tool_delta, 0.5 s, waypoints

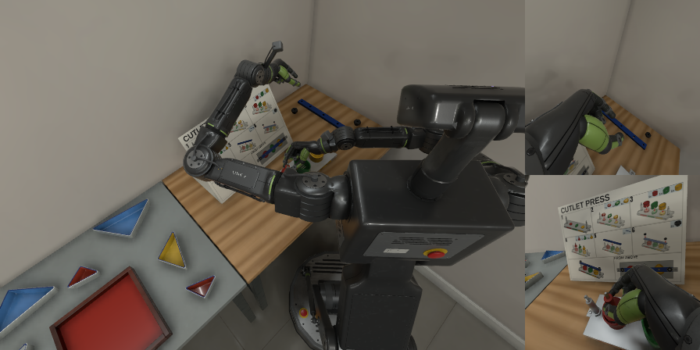R 47 783 591, -58 64 -50, -66 0 75, 5, tips 15 33 124, 16 60 125, 7 45 63, -10 43 56, -22 41 51. L 81 564 807, 76 64 10, 12 1 -99, 18, tips 15 -24 124, 15 -70 126, 7 -44 74, -10 -40 66, -21 -39 59. Base. Camera 886, -5 81 58, 100 6 0

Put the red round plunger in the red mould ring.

R495500504500500500495t501514495i502486495m500500500r500500500l500500500 L499500500500500500499t500499500i501500500m500500500r500500500l499500500 B500500500
